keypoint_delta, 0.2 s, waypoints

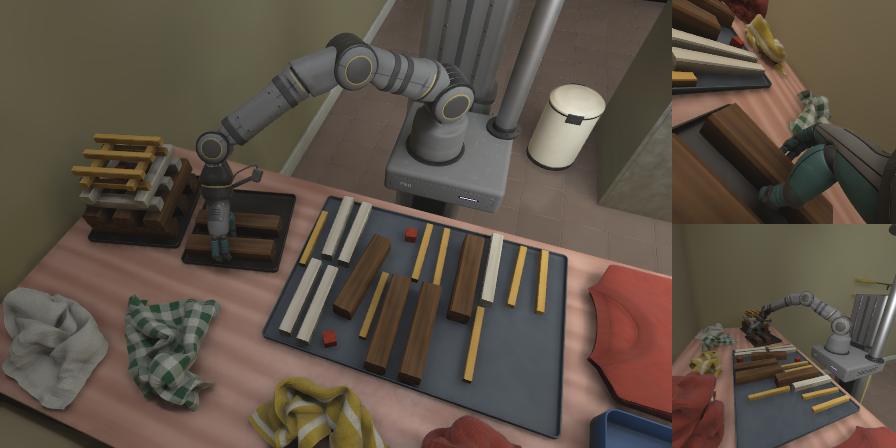R -257 751 516, 0 100 0, -11 0 -99, 45, tips 13 11 105, 17 68 105, 3 68 105. Base. Camera 790, -3 80 60, 100 3 0

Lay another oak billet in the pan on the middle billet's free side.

R500500500501500509499500491t500496500i500504500m500504500 B500500500
